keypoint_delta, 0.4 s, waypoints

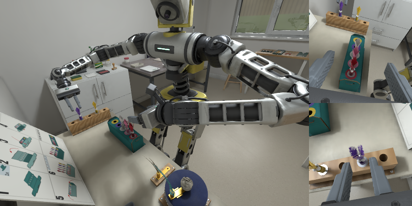R -446 391 657, 45 75 -49, -74 0 -68, 28. L -63 293 432, -63 42 65, 71 0 70, 80. Base. Camera 1294, -2 50 86, 100 4 0

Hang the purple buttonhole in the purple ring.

R516543484499499498498499499 L500500500
